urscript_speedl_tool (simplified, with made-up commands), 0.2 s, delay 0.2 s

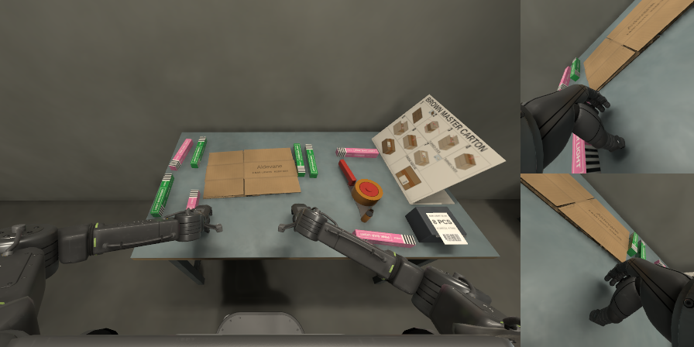R 130 666 329, 0 100 0, 4 0 100, 55, tips 13 5 104, 18 73 105, 3 73 105, -10 74 102, -23 75 92. L -194 670 326, 0 100 0, 10 0 -100, 56, tips 12 -5 105, 18 -73 105, 3 -73 105, -10 -74 102, -23 -76 91. Base. Head 0 50. Camera 706, 0 77 64, 100 0 0

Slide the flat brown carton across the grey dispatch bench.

right: speedl(in_tool([0.009, 0.221, 0.007, 0.03, -0.01, -0.08]), a=5)
right: rq_move(81)
right: set_thumb([0.000, 0.000, 0.000])
right: set_index([0.000, 0.000, 0.000])
right: set_middle([0.000, 0.000, 0.000])
right: set_ring([0.000, 0.000, 0.000])
right: set_little([0.000, 0.000, 0.000])
left: speedl(in_tool([0.020, -0.214, 0.000, -0.02, -0.01, -0.05]), a=5)
left: rq_move(81)
left: set_thumb([0.000, 0.000, 0.000])
left: set_index([0.000, 0.000, 0.000])
left: set_middle([0.000, 0.000, 0.000])
left: set_ring([0.000, 0.000, 0.000])
left: set_little([0.000, 0.000, 0.000])
set_base([0.000, 0.000, 0.00])
set_head([0.00, 0.00])
